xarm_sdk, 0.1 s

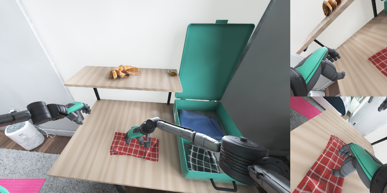R 431 110 37, 0 0 -100, 5 100 0, 59, tips 15 10 125, 21 84 125, 4 84 125, -12 84 122, -28 87 109. L 452 375 218, 17 -2 -99, -98 8 -17, 50, tips 14 -14 124, 21 -79 125, 3 -80 125, -13 -80 121, -28 -82 109. Base. Head 6 37. Camera 98 9 675, 77 8 -63, 11 -99 0
right.set_servo_cartesian([431.5, 110.0, 36.9, 179.8, -0.1, 177.3])
right.set_gripper_position(522)
right.move_thumb(14.6, 9.7, 124.6)
right.move_index(21.2, 83.7, 125.3)
right.move_middle(4.2, 83.7, 125.2)
right.move_ring(-12.5, 84.3, 121.6)
right.move_little(-27.8, 87.0, 109.4)
left.set_servo_cartesian([452.2, 374.8, 217.5, -170.4, -0.3, -94.6])
left.set_gripper_position(446)
left.move_thumb(14.5, -14.0, 123.8)
left.move_index(21.2, -79.1, 125.0)
left.move_middle(3.5, -79.8, 125.4)
left.move_ring(-12.6, -79.8, 121.4)
left.move_little(-27.7, -81.6, 109.2)
base.move(0.0, 0.0, 0.0)
head.move(6.1, 37.4)

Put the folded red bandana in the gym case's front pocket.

right.set_servo_cartesian([431.5, 110.6, 29.2, 179.9, -0.1, 177.3])
right.set_gripper_position(525)
right.move_thumb(14.7, 9.4, 124.6)
right.move_index(21.1, 83.9, 125.3)
right.move_middle(4.3, 83.9, 125.3)
right.move_ring(-12.4, 84.3, 121.7)
right.move_little(-27.8, 86.1, 109.4)
left.set_servo_cartesian([452.1, 374.8, 217.4, -170.4, -0.3, -94.6])
left.set_gripper_position(451)
left.move_thumb(14.5, -13.9, 123.8)
left.move_index(21.2, -78.9, 125.0)
left.move_middle(3.5, -79.6, 125.3)
left.move_ring(-12.6, -79.6, 121.4)
left.move_little(-27.6, -82.3, 109.2)
base.move(0.1, 0.1, 0.0)
head.move(6.2, 37.5)
